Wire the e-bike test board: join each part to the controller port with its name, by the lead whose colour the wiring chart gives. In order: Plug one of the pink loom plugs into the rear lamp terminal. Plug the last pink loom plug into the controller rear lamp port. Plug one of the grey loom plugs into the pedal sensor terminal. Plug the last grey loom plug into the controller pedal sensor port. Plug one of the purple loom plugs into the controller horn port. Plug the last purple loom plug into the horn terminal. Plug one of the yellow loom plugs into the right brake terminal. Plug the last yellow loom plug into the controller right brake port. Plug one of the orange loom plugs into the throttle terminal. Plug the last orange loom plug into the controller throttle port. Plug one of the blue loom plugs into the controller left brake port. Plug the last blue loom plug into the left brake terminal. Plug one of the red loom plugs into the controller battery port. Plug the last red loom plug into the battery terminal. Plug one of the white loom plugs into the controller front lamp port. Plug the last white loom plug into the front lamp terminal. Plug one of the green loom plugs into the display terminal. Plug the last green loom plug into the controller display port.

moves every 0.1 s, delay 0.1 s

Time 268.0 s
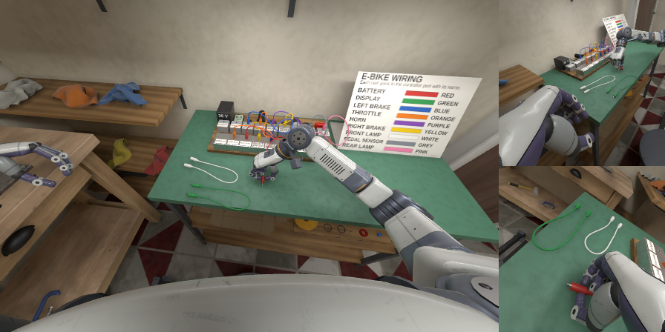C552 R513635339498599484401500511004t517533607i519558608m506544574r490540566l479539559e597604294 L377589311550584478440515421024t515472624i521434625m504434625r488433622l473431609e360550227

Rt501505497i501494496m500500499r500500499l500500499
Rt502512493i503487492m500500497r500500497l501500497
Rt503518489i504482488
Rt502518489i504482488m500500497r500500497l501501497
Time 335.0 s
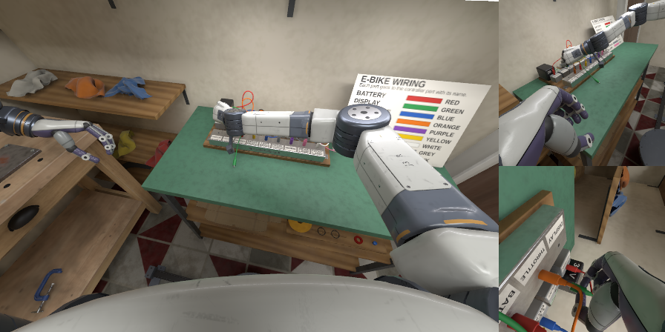C552 R480608403530550582406500534001t518535606i518556608m506545562r490544555l478542550e562562325 L394590331546583470428515432024t515472624i521434625m504434625r488433622l473431609e361555251

hold
hold
hold
hold
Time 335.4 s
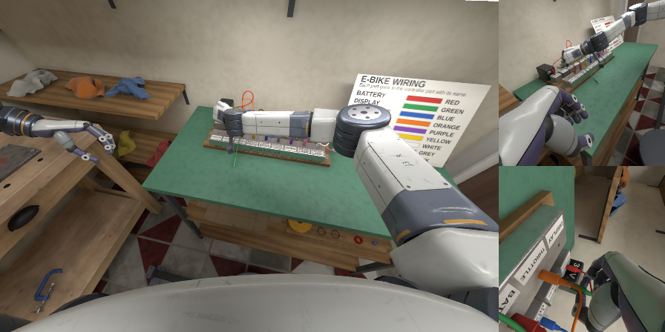C552 R480608403530550582406500534001t518535606i518556608m506545562r490544555l478542550e562562325 L394590331546583469428515432024t515472624i521434625m504434625r488433622l473431609e361555251

hold
hold
hold
hold
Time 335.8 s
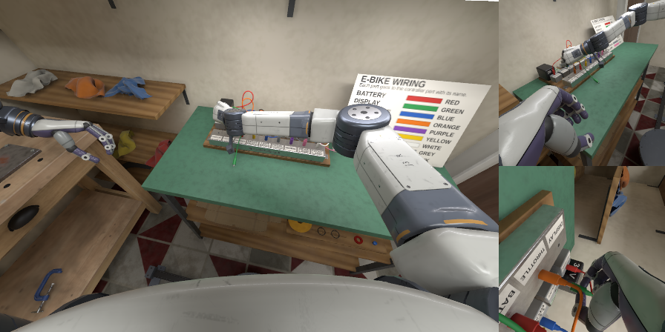C552 R480608403530550582406500534001t518535606i518556608m506545562r490544555l478542550e562562325 L394590331546583470428515432024t515472624i521434625m504434625r488433622l473431609e361555251

hold
hold
hold
hold
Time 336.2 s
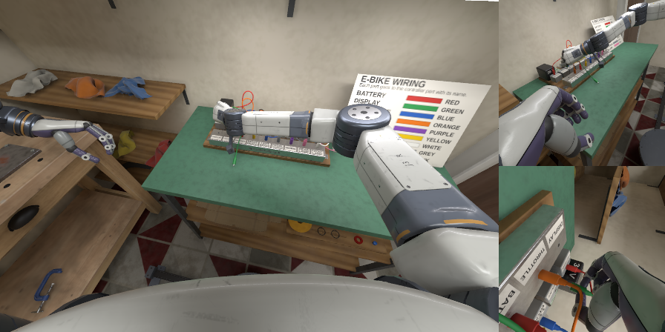C552 R480608403530550582406500534001t518535606i518556608m506545562r490544555l478542550e562562325 L394590331546583470428515432024t515472624i521434625m504434625r488433622l473431609e361555251

hold
hold
hold
hold
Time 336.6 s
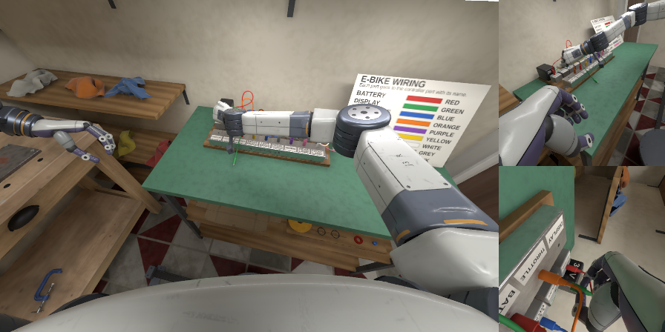C552 R480608403530550582406500534001t518535606i518556608m506545562r490544555l478542550e562562325 L394590331546583470428515432024t515472624i521434625m504434625r488433622l473431609e361555251

hold
hold
hold
hold
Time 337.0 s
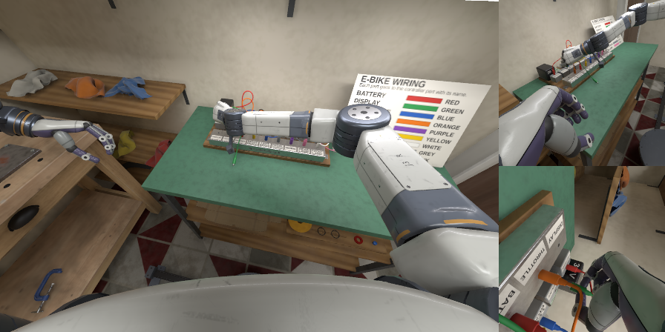C552 R480608403530550582406500534001t518535606i518556608m506545562r490544555l478542550e562562325 L394590331546583470428515432024t515472624i521434625m504434625r488433622l473431609e361555251

hold
hold
hold
hold
